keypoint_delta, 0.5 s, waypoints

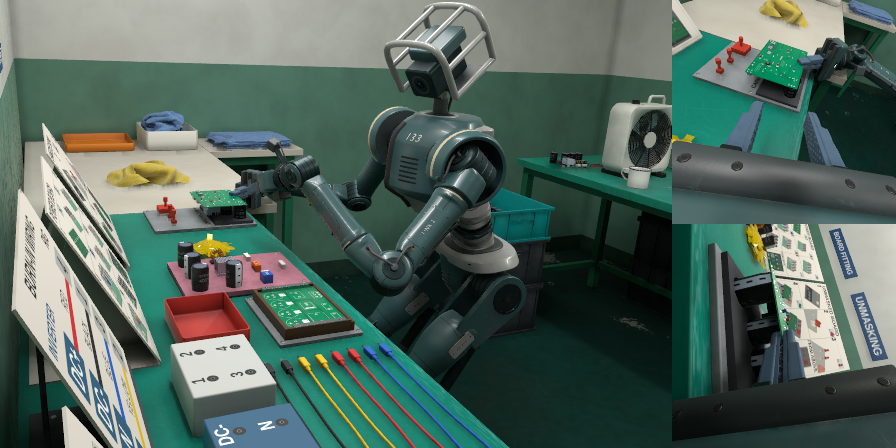R -268 467 1808, -39 -1 -92, 1 -100 0, 1. L -166 388 1581, -51 40 76, 83 1 56, 48. Base. Camera 528, 1 28 96, 100 -5 0

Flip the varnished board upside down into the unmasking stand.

R500501500500521500500479500 L500500500 B500500500
